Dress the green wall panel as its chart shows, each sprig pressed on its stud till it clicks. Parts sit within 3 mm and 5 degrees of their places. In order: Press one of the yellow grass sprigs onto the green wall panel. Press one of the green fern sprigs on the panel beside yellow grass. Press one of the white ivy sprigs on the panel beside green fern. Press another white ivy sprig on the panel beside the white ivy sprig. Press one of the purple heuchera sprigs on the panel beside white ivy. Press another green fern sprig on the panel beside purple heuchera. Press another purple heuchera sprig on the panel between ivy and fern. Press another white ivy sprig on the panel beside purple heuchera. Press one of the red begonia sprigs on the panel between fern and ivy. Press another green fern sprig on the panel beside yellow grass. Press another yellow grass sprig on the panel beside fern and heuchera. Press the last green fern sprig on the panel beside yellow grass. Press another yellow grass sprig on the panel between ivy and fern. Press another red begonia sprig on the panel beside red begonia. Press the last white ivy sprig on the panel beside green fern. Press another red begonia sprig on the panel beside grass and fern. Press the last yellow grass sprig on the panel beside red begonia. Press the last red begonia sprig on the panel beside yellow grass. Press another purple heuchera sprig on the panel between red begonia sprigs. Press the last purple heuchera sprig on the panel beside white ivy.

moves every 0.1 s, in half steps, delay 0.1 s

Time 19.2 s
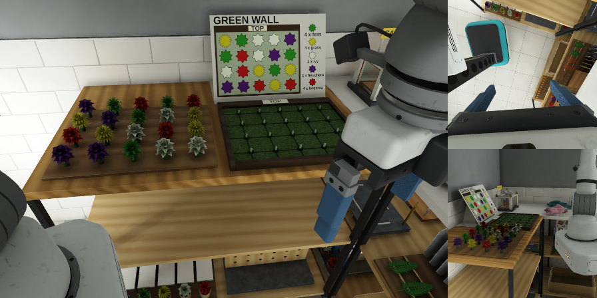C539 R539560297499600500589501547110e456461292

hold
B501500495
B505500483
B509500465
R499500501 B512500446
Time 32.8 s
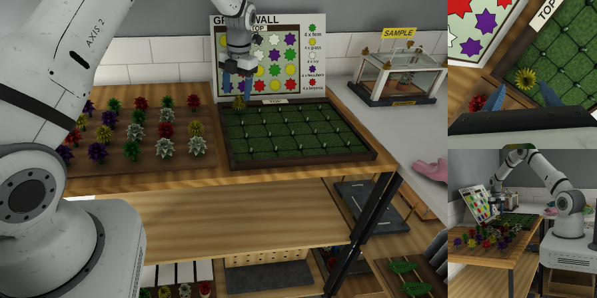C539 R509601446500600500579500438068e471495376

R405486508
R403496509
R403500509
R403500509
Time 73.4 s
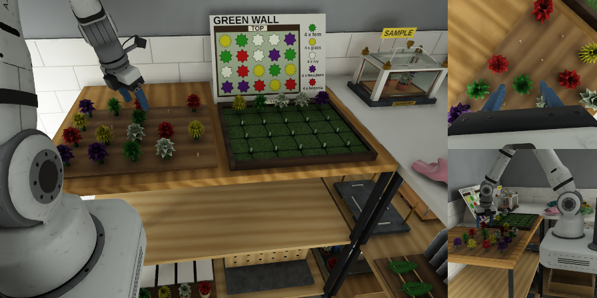C539 R437602428516597520579500438068e431472359

R500522500
R500542500
R500552500
R500550500500500500492
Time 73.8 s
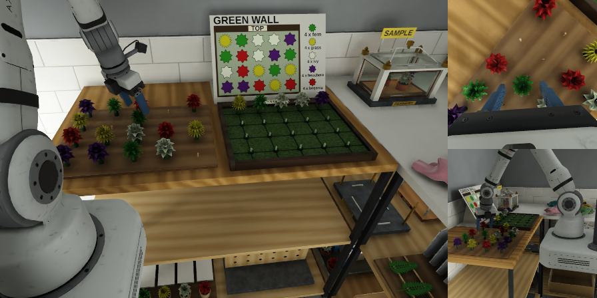C539 R437607428516597520579500438068e430474363

R499538497
R498524499
hold
hold
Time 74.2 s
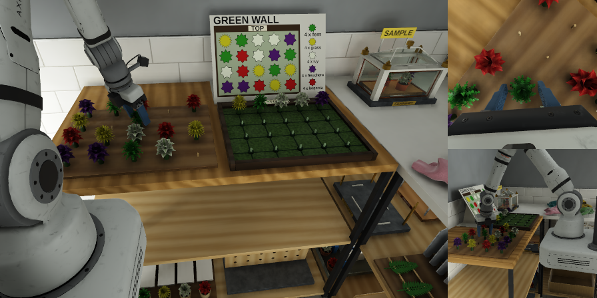C539 R437615428516597520579499438060e430479369

hold
R501500498500500500480
hold
hold
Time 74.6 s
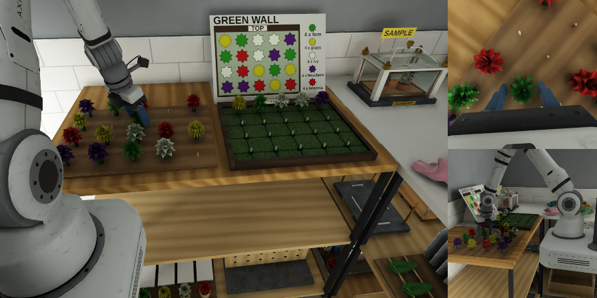C539 R437615428516597520579500438054e430479369

hold
hold
hold
R500482500
R502460501
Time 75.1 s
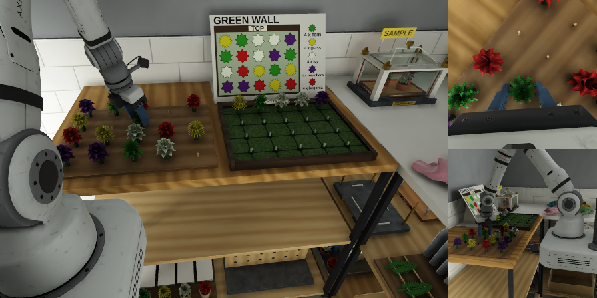C539 R437615428516597520579500438052e430479369

R508440502
R519430502
R539424501
R563426503
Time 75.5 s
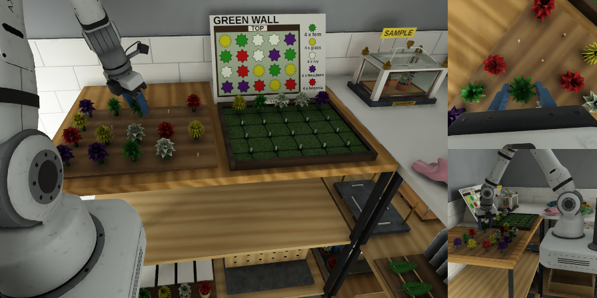C539 R439604428516597520579500439052e431473361

R584446505
R597470507
R603488507
R606496506
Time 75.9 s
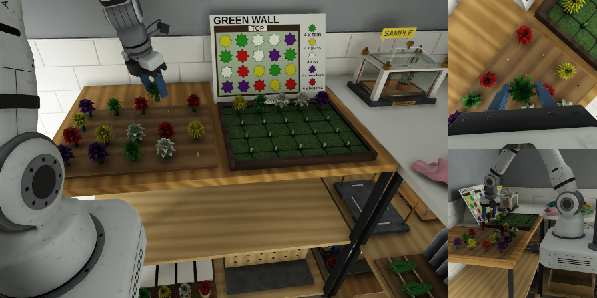C539 R458592430515597520579500439052e441469353

R608500505
R607500507
R606498506
R605500504
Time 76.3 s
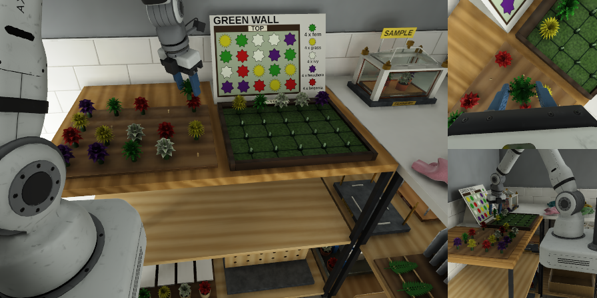C539 R478592431515597520579500439052e449471355

R606500506
R606500506
R606500506
R607498505
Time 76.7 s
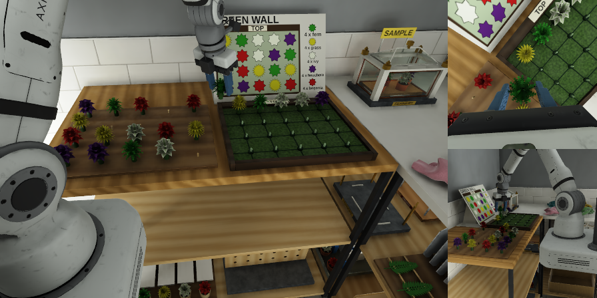C539 R501592433515597520579501439052e460475358

R607500505
R606500506
R606500506
R606500506
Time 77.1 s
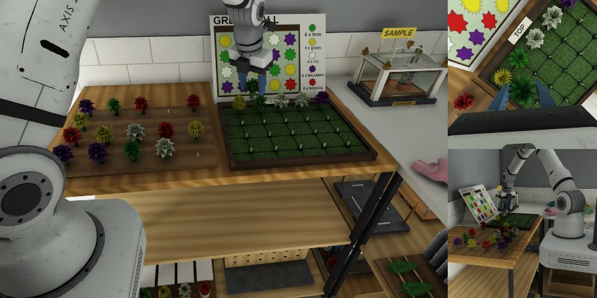C539 R527592435515597520579501439052e475484361

R604500506
R604500506
R606500506
R606500506501502498500
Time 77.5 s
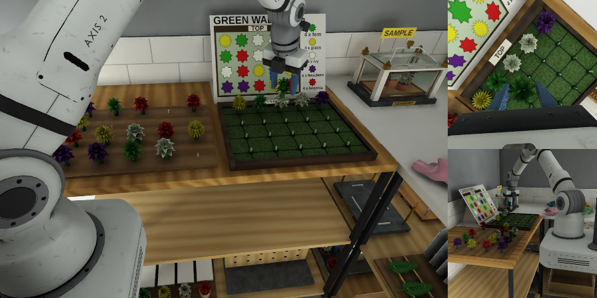C539 R547592436515597520579501439052e484492363

R606500506
R604502506
R593510505
R578520504
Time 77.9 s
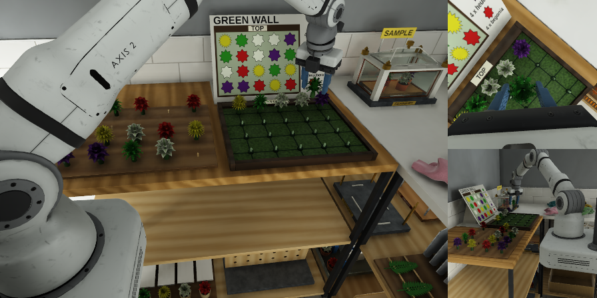C539 R573592438515597520579501438052e500511366

R558522504
R541520502
R521510501
hold
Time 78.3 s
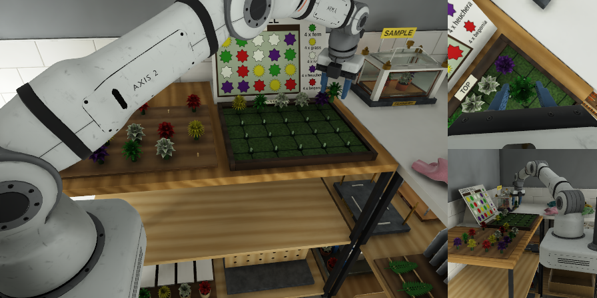C539 R584596439515597520579501438052e505522367

hold
hold
R500526500
R501550503
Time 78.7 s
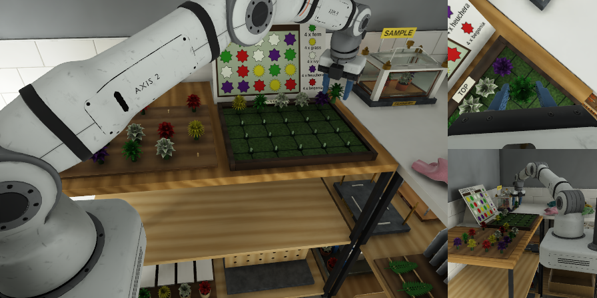C539 R585597439516597521579500438052e506524368

R501556503
R500544500
R498530499
R500522500
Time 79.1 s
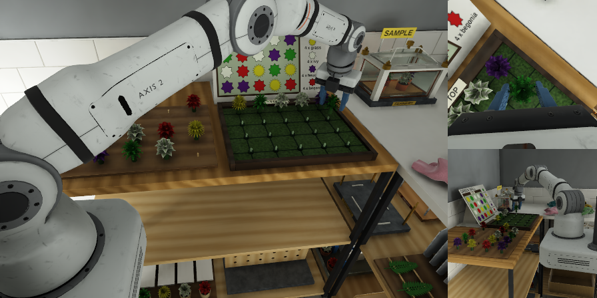C539 R585607439516597521579500438052e507528368

R500530500
R500536500
R500524500
hold
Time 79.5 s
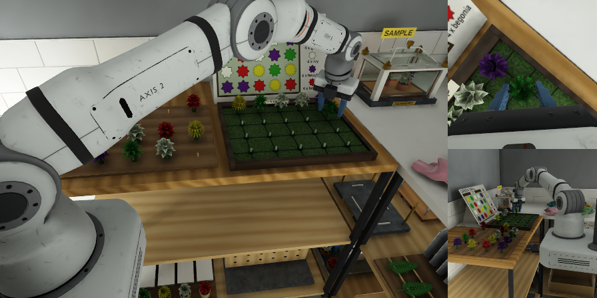C539 R585612439516596521579500438052e507530369

R500508500
R500496500
R500494500
R500494500500500500500
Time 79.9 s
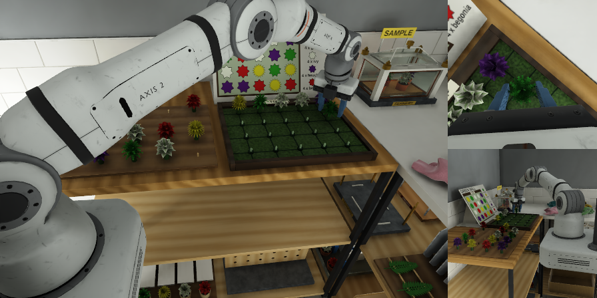C539 R585612439516597520579500438052e507530369

hold
hold
R500494500500500500516
hold
hold
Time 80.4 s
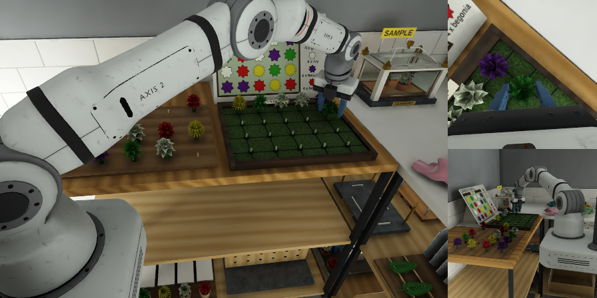C539 R585611439517597520579499438055e507529369

hold
R500502500
hold
hold
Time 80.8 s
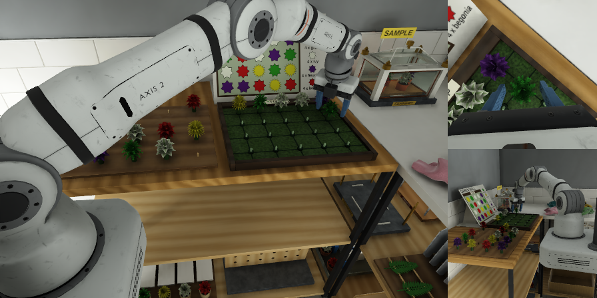C539 R585611439517597520579499438068e507529369

hold
R498478499
R496454498
R478440491499500502500
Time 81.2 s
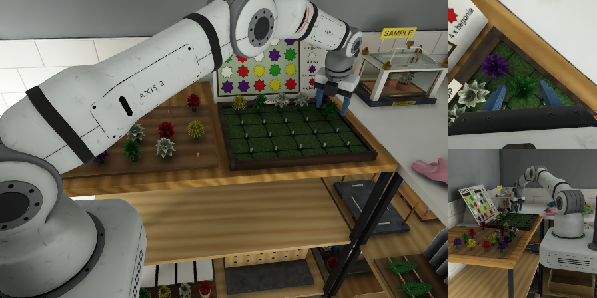C539 R585608439517597520579499438068e507529369

R456442485
R428456479496500503500
R407474473496500505500
R398490469496500505500
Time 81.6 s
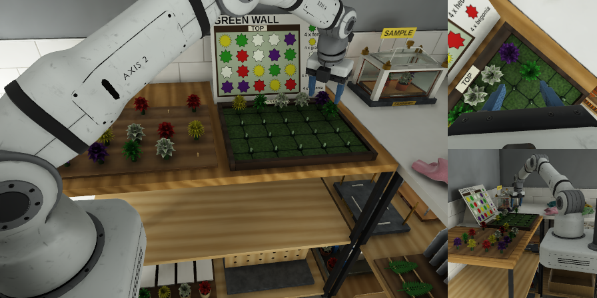C539 R573597435515597519579500438068e501512366

R397496466496500505500
R396500468496500505500
R396500468496500505500
R396500468496500505500
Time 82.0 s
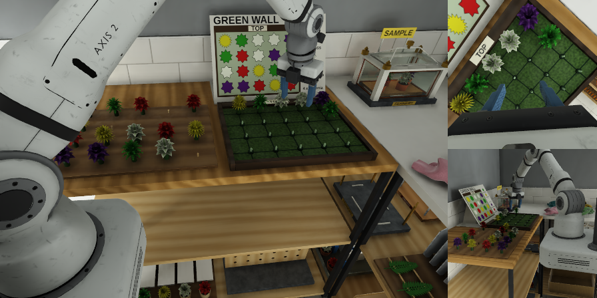C539 R548597427512598516579500438068e485491360

R397500466496500505500
R396500468496500505500
R396500468496500505500
R398500469496500505500
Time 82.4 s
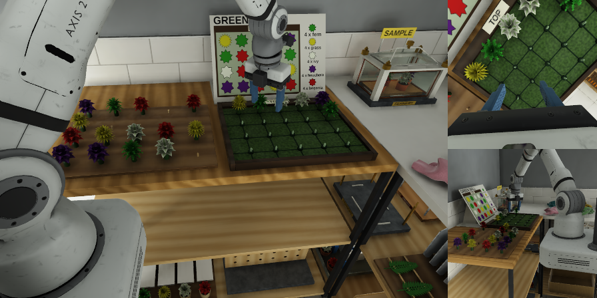C539 R528597420510599513579500438068e476483357

R398500469496500505500
R396498468496500505500
R396498468496500505500
R396500468496498505500
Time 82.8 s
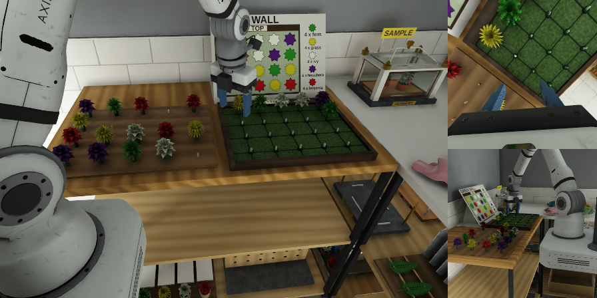C539 R505597413508599510578500438068e465474352

R398500469496498505500
R398500469496500503500
R396500468496500505500
R396500468496500505500
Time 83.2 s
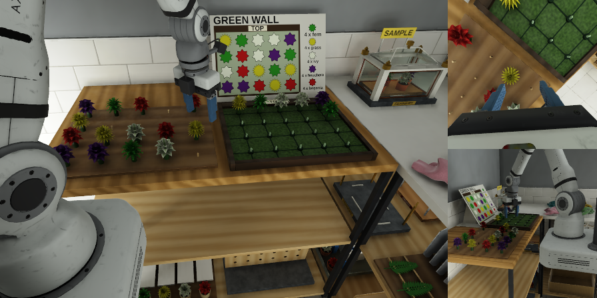C539 R480597405506600507579500438068e451467346

R398500469496500505500
R396500468496500505500
R396498468496500505500
R396498468496500505500
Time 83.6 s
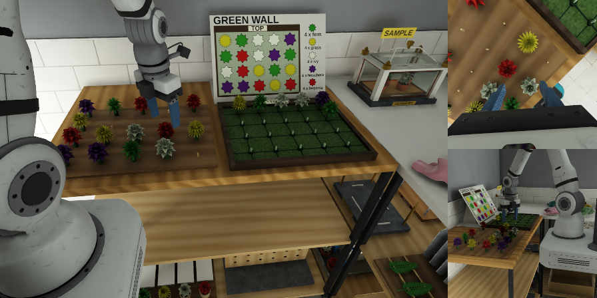C539 R460597398504600504579500438068e444465342

R396500468496500505500
R396504468496500505500
R398508469496500505500
R408514474497500505500
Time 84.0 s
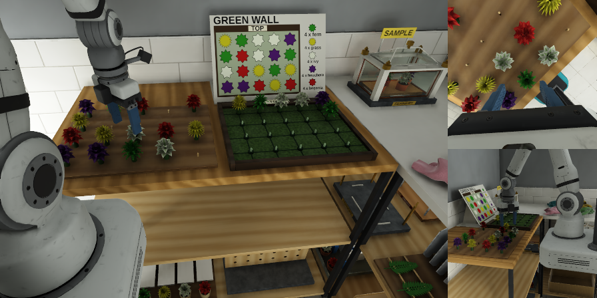C539 R435598390502600501579499438068e434462337

R422520478
R440522482498500504500
R457518488
R478510496
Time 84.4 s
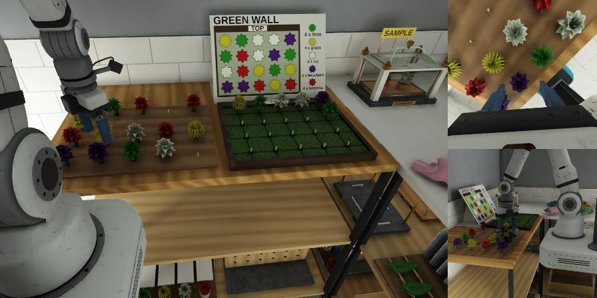C539 R422602385500600500579500438068e429463339

hold
hold
hold
R498522499
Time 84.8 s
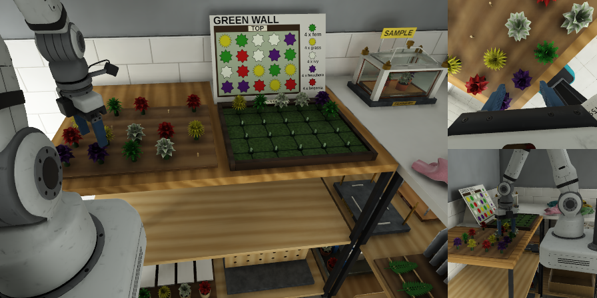C539 R421602385500600500579500438068e428463339

R496544498
R498554499
R500550500500500500492
R500536500
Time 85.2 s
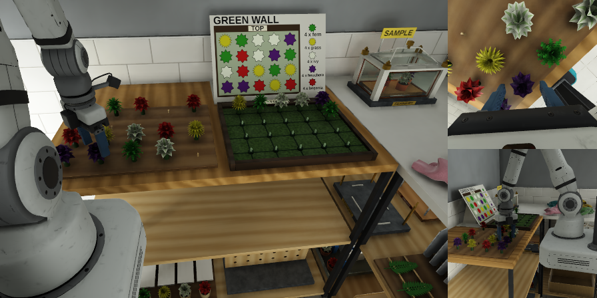C539 R420613385500600500579500438068e426468351

R500522500
R500510500
hold
hold
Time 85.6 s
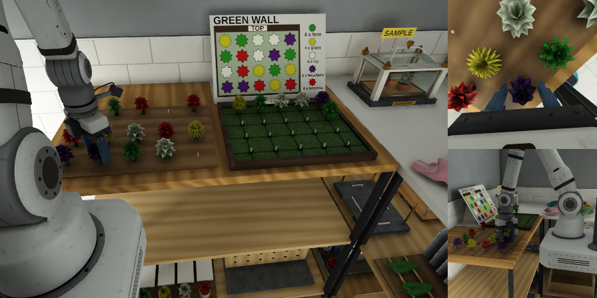C539 R420616385500600500579500438060e426470354

R500498500500500500480
hold
R500500500
hold
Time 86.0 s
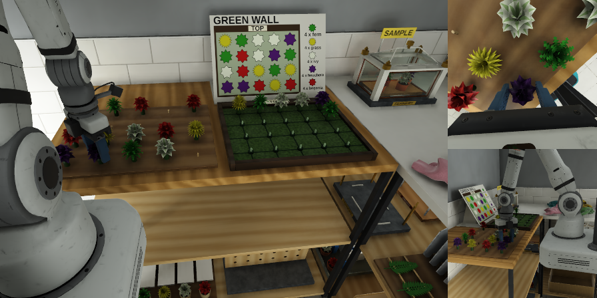C539 R420616385500600500579500438051e426470354

hold
hold
R500482500
R502460501
R508438502
